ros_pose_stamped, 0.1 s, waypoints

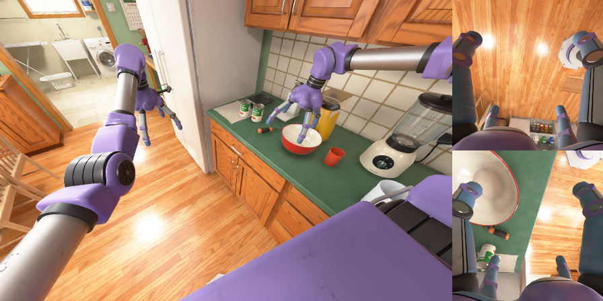R 519 -543 390, 11 11 -99, 35 93 14, 195, tips 0 -110 179, 109 0 179, 0 109 179, -109 0 179. L 751 44 381, 0 1 -100, -37 -93 -1, 195, tips 0 110 179, 110 0 179, 0 -110 179, -110 0 179. Camera 95 -32 791, 66 -28 -70, -39 -92 0
right_pose: {position: {x: 0.5188, y: -0.5429, z: 0.3901}, orientation: {x: 0.182, y: 0.980, z: 0.063, w: 0.046}}
right_gripper: {position: 0.1954}
right_thumb: {thumb_x: 0.0000, thumb_y: -0.1096, thumb_z: 0.1789}
right_index: {index_x: 0.1094, index_y: 0.0000, index_z: 0.1790}
right_middle: {middle_x: 0.0000, middle_y: 0.1094, middle_z: 0.1790}
right_ring: {ring_x: -0.1094, ring_y: 0.0000, ring_z: 0.1790}
left_pose: {position: {x: 0.7507, y: 0.0438, z: 0.3815}, orientation: {x: -0.982, y: 0.186, z: 0.003, w: 0.007}}
left_gripper: {position: 0.1954}
left_thumb: {thumb_x: 0.0000, thumb_y: 0.1098, thumb_z: 0.1788}
left_index: {index_x: 0.1099, index_y: 0.0000, index_z: 0.1788}
left_middle: {middle_x: 0.0000, middle_y: -0.1098, middle_z: 0.1788}
left_ring: {ring_x: -0.1099, ring_y: 0.0000, ring_z: 0.1788}

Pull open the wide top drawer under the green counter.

right_pose: {position: {x: 0.5596, y: -0.5258, z: 0.3903}, orientation: {x: 0.147, y: 0.972, z: 0.146, w: 0.115}}
right_index: {index_x: 0.1093, index_y: 0.0000, index_z: 0.1790}
right_middle: {middle_x: 0.0000, middle_y: 0.1093, middle_z: 0.1790}
left_pose: {position: {x: 0.7650, y: 0.0984, z: 0.3820}, orientation: {x: -0.985, y: 0.174, z: 0.000, w: 0.009}}
